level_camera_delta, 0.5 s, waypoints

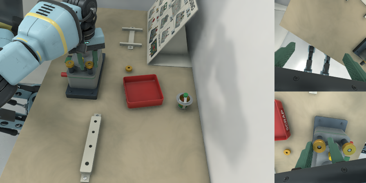R -136 532 588, 1 100 0, -95 1 -31, 34. L -216 428 1009, 0 100 0, 34 0 -94, 110. Base. Camera 661, 4 75 66, 100 -5 0

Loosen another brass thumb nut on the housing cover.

R500500500499386500466 L500500500 B501500500
